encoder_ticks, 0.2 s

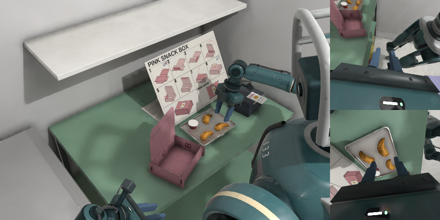R joints 41 56 -42 87 75 -85 -56, 482 -350 880, 5 22 -97, -96 26 1, 50. L joints 24 82 -41 122 -50 61 -82, 303 200 988, -14 -81 -57, -98 17 -1, 26. Torso joints 436. Base. Camera -37 512 1727, 54 -55 -64, -71 -70 0
2512,2682,1566,3035,2906,1078,1417,50,2322,2976,1581,3435,1479,2747,1113,26,436,0,0,2048

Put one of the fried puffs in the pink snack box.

2510,2692,1567,3024,2914,1077,1369,50,2322,2976,1581,3435,1479,2747,1112,26,436,0,0,2048
